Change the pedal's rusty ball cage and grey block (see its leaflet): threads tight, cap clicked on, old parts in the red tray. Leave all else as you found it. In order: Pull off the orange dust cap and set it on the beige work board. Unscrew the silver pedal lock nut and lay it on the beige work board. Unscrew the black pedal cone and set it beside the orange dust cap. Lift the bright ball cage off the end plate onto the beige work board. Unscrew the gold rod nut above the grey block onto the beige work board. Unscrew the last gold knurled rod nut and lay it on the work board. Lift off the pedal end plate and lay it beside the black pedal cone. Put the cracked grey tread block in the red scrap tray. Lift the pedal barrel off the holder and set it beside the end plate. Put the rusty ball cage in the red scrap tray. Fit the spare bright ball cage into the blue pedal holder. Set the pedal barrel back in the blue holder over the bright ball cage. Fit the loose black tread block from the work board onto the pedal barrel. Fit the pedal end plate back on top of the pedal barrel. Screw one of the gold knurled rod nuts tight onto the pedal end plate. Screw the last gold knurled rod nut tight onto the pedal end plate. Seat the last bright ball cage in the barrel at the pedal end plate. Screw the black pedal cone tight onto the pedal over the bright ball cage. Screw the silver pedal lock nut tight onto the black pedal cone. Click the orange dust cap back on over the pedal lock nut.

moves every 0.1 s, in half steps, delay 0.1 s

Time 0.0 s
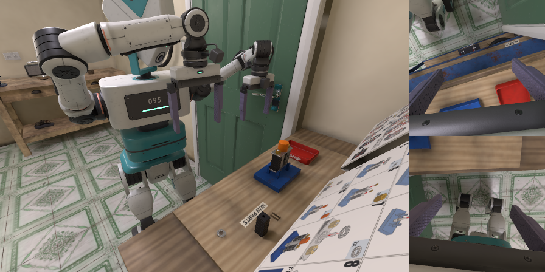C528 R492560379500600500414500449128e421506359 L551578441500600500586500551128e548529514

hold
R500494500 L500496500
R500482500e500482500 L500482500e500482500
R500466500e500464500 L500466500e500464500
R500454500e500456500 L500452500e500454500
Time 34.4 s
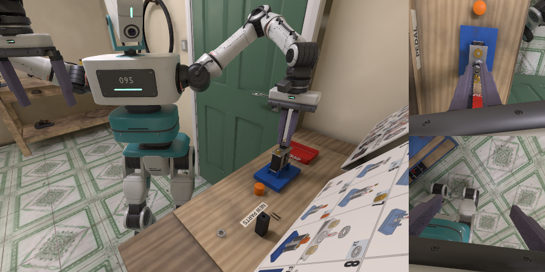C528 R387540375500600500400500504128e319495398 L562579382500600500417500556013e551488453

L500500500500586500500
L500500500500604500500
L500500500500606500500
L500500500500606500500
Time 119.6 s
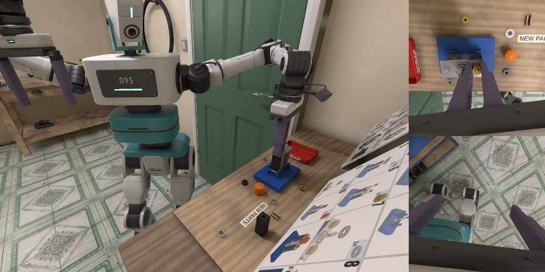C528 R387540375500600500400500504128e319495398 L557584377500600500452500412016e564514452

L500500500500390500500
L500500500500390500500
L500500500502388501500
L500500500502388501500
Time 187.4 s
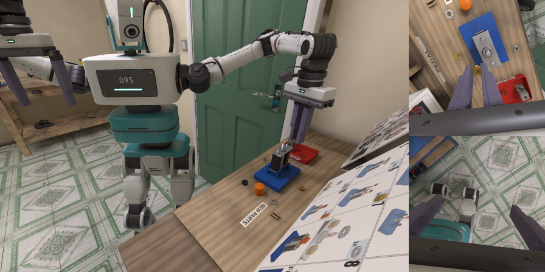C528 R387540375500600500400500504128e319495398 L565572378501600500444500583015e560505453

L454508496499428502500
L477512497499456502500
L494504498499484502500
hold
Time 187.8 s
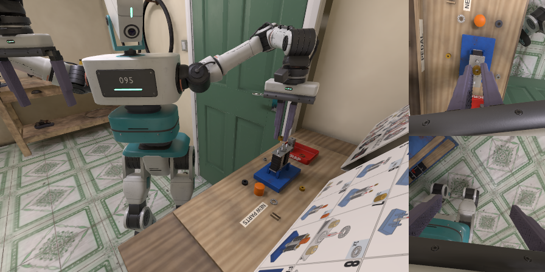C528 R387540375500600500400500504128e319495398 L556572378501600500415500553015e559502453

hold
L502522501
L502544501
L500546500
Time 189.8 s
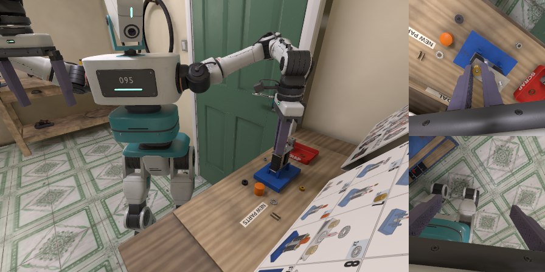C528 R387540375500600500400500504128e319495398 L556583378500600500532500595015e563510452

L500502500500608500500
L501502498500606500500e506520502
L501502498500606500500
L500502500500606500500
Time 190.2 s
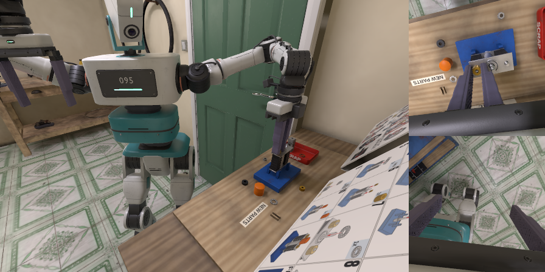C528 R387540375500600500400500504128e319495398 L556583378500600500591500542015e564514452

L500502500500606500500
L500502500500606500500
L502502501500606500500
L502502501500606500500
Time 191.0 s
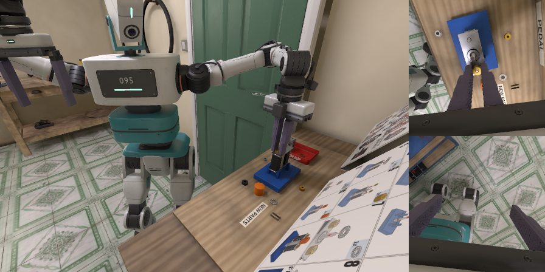C528 R387540375500600500400500504128e319495398 L556583378500600500540500408015e565518452

L500500500500608500500
L500500500500606500500
L500500500500604500500
L500500500497606500500
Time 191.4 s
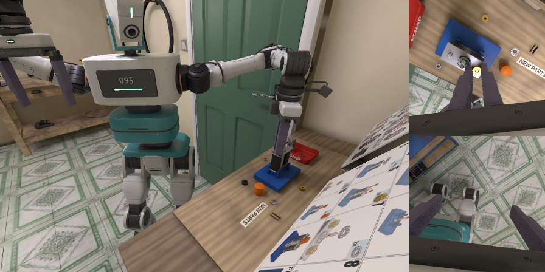C528 R387540375500600500400500504128e319495398 L556583378500600501462501408015e565520452

L500500500497606500500
L501500498500598500510
L501500498500560500505
L500500500500510500500
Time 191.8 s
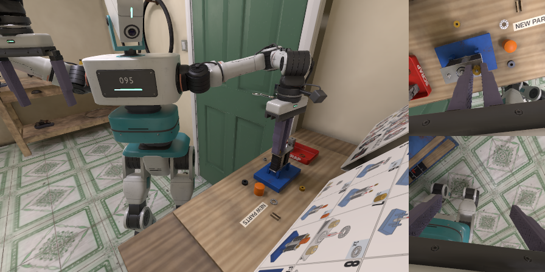C528 R387540375500600500400500504128e319495398 L557583378500600500413500450015e565520452

L499500502500454500500e500502500
L500500500500410500500
L500500500500392500500
L500500500500390500500
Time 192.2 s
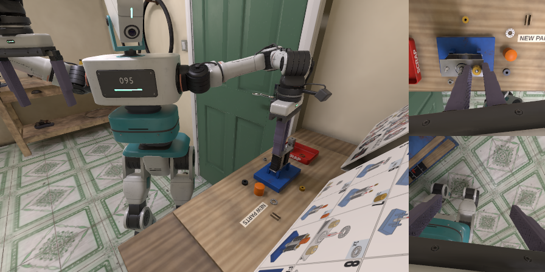C528 R387540375500600500400500504128e319495398 L557583378500600500452500412020e565520452

L500500500500390500500
L500500500500388500500e499494502
L500500500500388500500
L500500500500390500500
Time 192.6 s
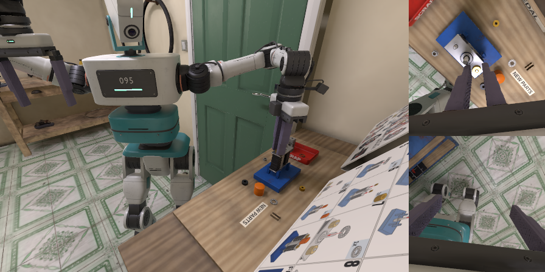C528 R387540375500600500400500504128e319495398 L556583378500600500533500406020e565518452

L500500500500390500500
L500500500500390500500e498494499
L500500500500390500500
L500500500500390500500
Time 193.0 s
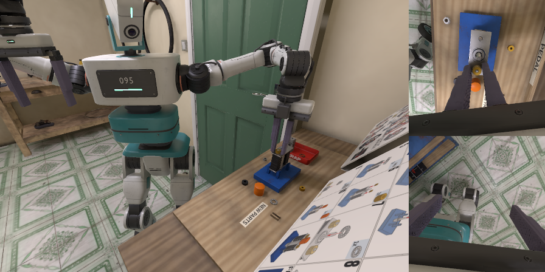C528 R387540375500600500400500504128e319495398 L557583378500600500592500461020e564516452

L500500500500390500500
L500500500500390500500
L500500500500388500500e499494502
L500500500500388500500
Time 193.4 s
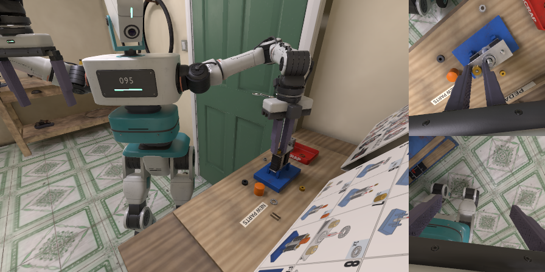C528 R387540375500600500400500504128e319495398 L557583378500600500591500542020e564514452

L500500500500390500500
L500500500500390500500
L500500500499390502500
L500500500499390502500
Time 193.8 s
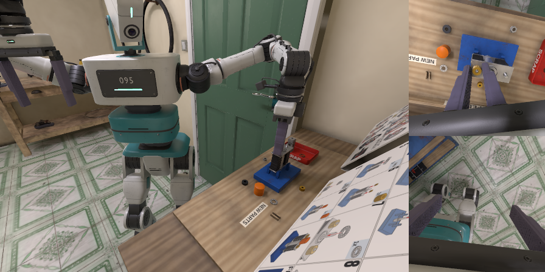C528 R387540375500600500400500504128e319495398 L556583378500600500530500595020e563510452

L500500500500390500500
L500500500500390500500
L500498500500390500500
L500500500500398500480e494486501
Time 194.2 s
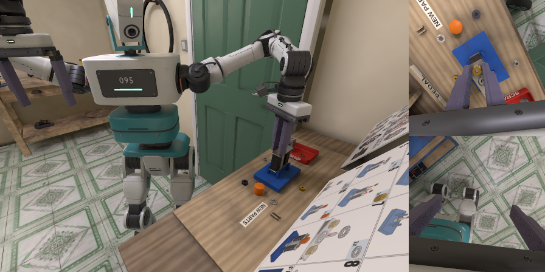C528 R387540375500600500400500504128e319495398 L557583378500600500450500587020e561506452

L500500500500438500500
hold
L500500500498500499500
hold
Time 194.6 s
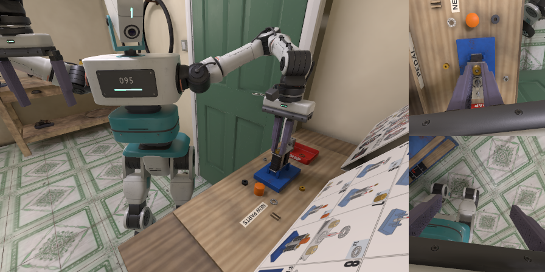C528 R387540375500600500400500504128e319495398 L556583378500600500429500570016e561505452

L500500500500502500500
hold
hold
hold
L500500500500546500500
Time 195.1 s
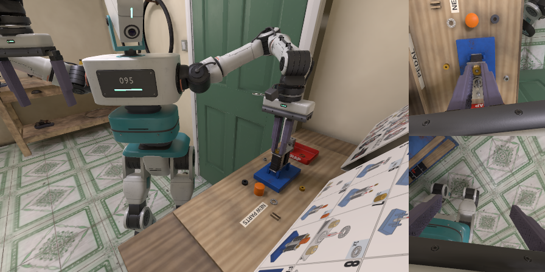C528 R387540375500600500400500504128e319495398 L556583378500600500429500571016e561505452

L501500498500592500500
L501500498500610500500
L500500500500610500500
L500500500500610500500
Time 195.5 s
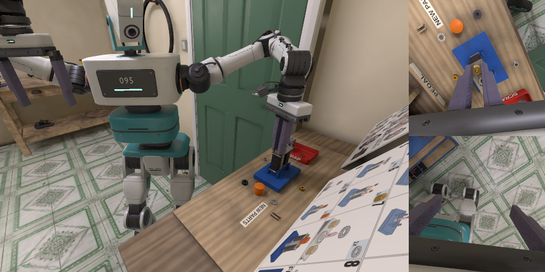C528 R387540375500600500400500504128e319495398 L557583378500600500487500599016e562509452

L500500500500610500500
L500500500500610500500
L500500500500610500500
L500500500500610500500
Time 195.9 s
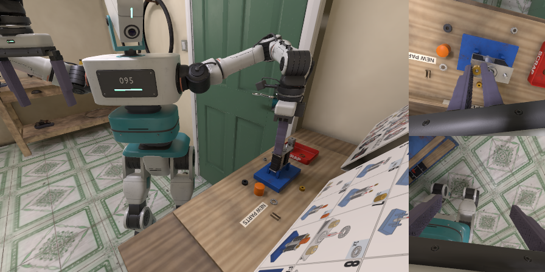C528 R387540375500600500400500504128e319495398 L557583378500600500564500577016e563512452

L500500500500612500500
L500500500500612500500
L500500500500610500500e506518499
L500500500500610500500
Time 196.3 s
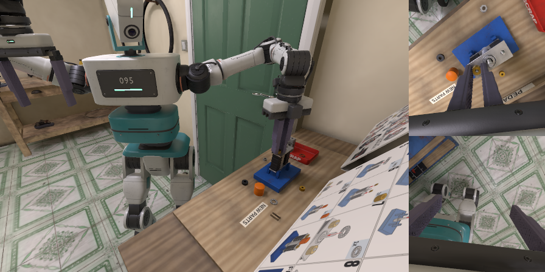C528 R387540375500600500400500504128e319495398 L557583378500600500600500504016e564515452

L500500500500610500500
L500500500500610500500
L500500500500610500500
L500500500500610500500
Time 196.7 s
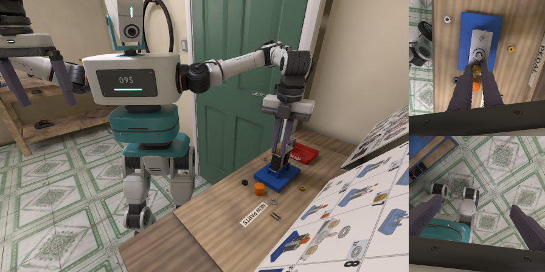C528 R387540375500600500400500504128e319495398 L557583378500600500570500429016e565517452

L500500500500612500500
L500500500500612500500
L500500500500610500500e503514500
L500500500500610500500
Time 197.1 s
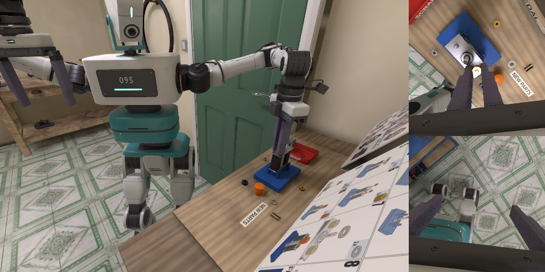C528 R387540375500600500400500504128e319495398 L556584378500600500494500400016e565519452

L500500500500610500500
L500498500500610500500
L500498500500602500510
L500498500500562500505
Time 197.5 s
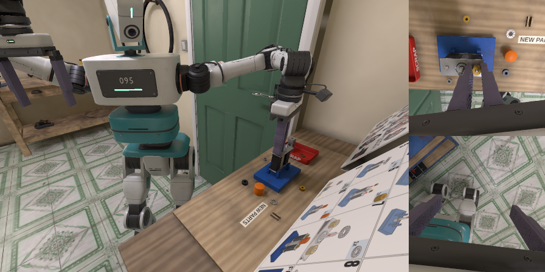C528 R387540375500600500400500504128e319495398 L556584378500600500423500436016e566521452

L500498500498510499500
L500498500498454499500
L500500500500412500500
L500502500502392501500e501502498
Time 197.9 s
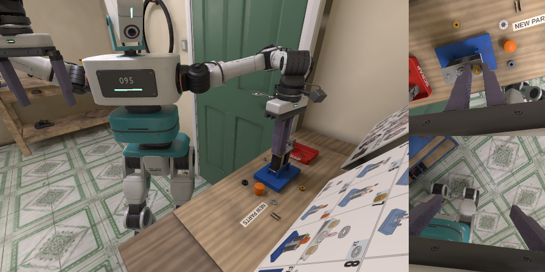C528 R387540375500600500400500504128e319495398 L556583378500600500427500431021e565520452

L500500500500388500500
L500500500500390500500
L499500502500390500500
L500500500500390500500
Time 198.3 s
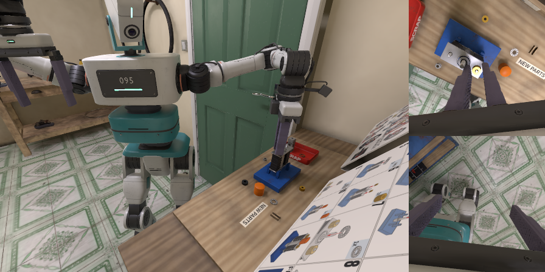C528 R387540375500600500400500504128e319495398 L556583378500600500502500400021e565519452

L502500501500390500500
L500500500500390500500
L498500499500390500500
L500500500500388500500e500498497
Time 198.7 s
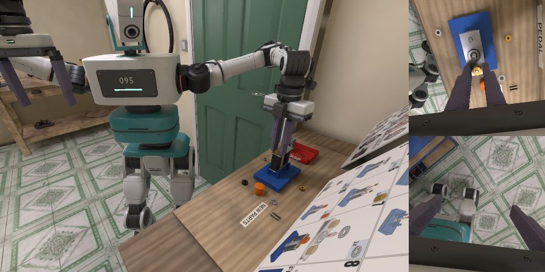C528 R387540375500600500400500504128e319495398 L556583378500600500575500434021e564516452

L500500500500388500500
L500500500500390500500
L500500500500390500500
L500500500500390500500
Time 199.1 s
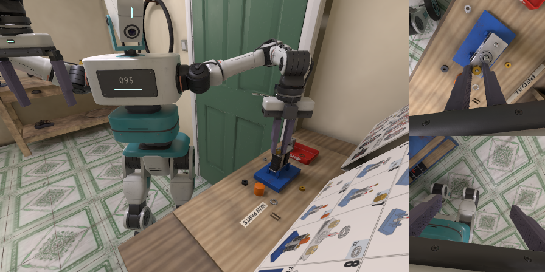C528 R387540375500600500400500504128e319495398 L556583378501600500599499512021e564515452

L500500500499390502500
L500500500499390502500
L500500500500390500500
L500500500500390500500
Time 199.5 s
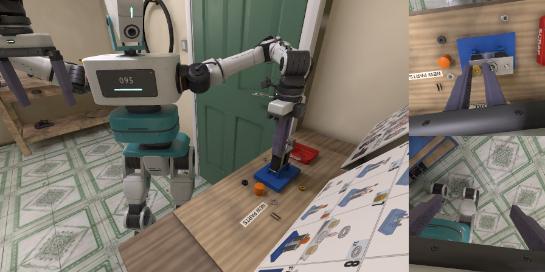C528 R387540375500600500400500504128e319495398 L556584378500600500558500581021e563511452

L500500500500388500500e497490500
L500500500500388500500
L500500500500390500500
L500500500500390500500
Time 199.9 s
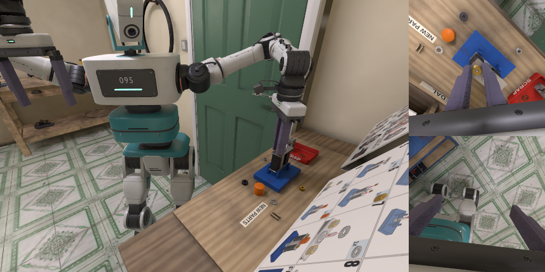C528 R387540375500600500400500504128e319495398 L557584378500600500479500598021e562508452

L500498500498398499479
L500500500498438499500
L500500500499490502500
L500500500499548502500
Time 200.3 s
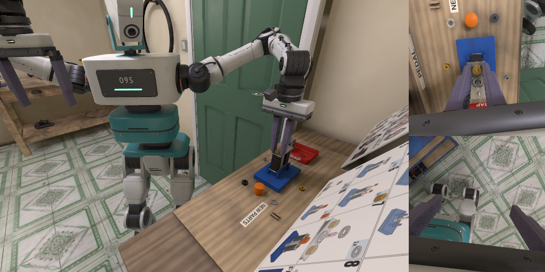C528 R387540375500600500400500504128e319495398 L556583378501600500429500570016e561505452

L500500500500590500500
L500500500500608500500
L500500500500610500500
L500500500500610500500
